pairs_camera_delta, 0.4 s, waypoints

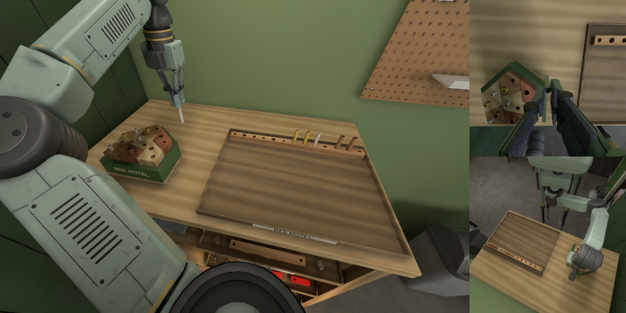R -174 -167 521, 1 71 70, 98 14 -16, 9. Base. Head 2 45. Camera 450, 0 -71 -70

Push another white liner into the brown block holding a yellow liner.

position x=-95 y=+5 z=+4 rotation rx=+0.0 ry=-0.3 rz=+0.2 grip=-3
